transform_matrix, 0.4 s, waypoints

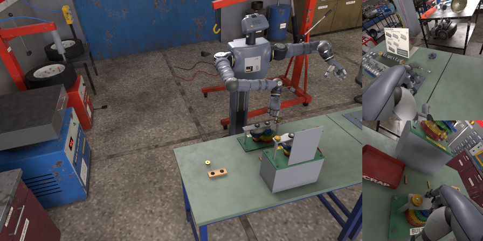R 498 27 164, 0 0 -100, 90 -43 0, 71, tips 15 -12 123, 15 105 124, 7 43 74, -10 40 66, -21 39 59. L 464 419 357, 28 -20 -94, -57 -82 1, 30, tips 16 -16 107, 16 -78 108, 6 -43 74, -10 -40 66, -22 -39 59. Base. Camera 1788 -723 1230, -80 7 -60, 15 98 -9
right matrix: 0.431 0.903 -0.004 0.498 0.903 -0.431 -0.005 0.027 -0.006 -0.001 -1.000 0.164; gripper: 0.071; thumb: 0.015 -0.012 0.123; index: 0.015 0.105 0.124; middle: 0.007 0.043 0.074; ring: -0.010 0.040 0.066; little: -0.021 0.039 0.059
left matrix: 0.773 -0.571 0.277 0.464 -0.535 -0.821 -0.200 0.419 0.341 0.006 -0.940 0.357; gripper: 0.030; thumb: 0.016 -0.016 0.107; index: 0.016 -0.078 0.108; middle: 0.006 -0.043 0.074; ring: -0.010 -0.040 0.066; little: -0.022 -0.039 0.059
base: 0.000 0.000 0.000

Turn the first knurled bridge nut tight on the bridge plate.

right matrix: 0.331 0.943 -0.003 0.509 0.943 -0.332 -0.006 0.025 -0.007 -0.001 -1.000 0.164; gripper: 0.043; thumb: 0.015 0.010 0.116; index: 0.015 0.085 0.118
left matrix: 0.773 -0.571 0.277 0.464 -0.535 -0.821 -0.200 0.419 0.342 0.006 -0.940 0.356; gripper: 0.031; thumb: 0.016 -0.015 0.107; index: 0.016 -0.079 0.108
base: 0.000 0.000 -0.001
